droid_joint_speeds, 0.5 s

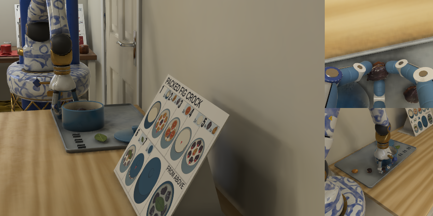R joints -8 33 -1 122 1 26 -132, 441 47 825, -1 0 -100, -74 67 0, 24, tips 0 -20 146, 17 10 146, -17 11 147. Torso joints 527. Base. Camera 2337 -142 1341, -93 27 -25, 28 96 1

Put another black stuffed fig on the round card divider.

[-0.01, -0.26, 0.05, -0.24, -0.05, 0.50, 0.01, 0.93, 0.000, 0.000, 0.000, 0.000, 0.000, 0.000, 0.000, 0.000, 0.000, 0.000, 0.000, 0.000, 0.000]
